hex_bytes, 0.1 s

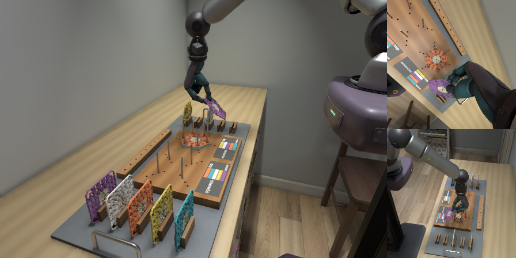R 49 247 767, 61 79 6, -79 60 9, 0, tips 15 40 124, 23 55 125, 7 55 125, -10 43 56, -22 42 51. Base. Camera 421, 0 43 90, 100 0 0

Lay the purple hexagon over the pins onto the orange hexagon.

85F86E7C78E07CA7C5FFF800800800800800800800800800800800800800800800800800800
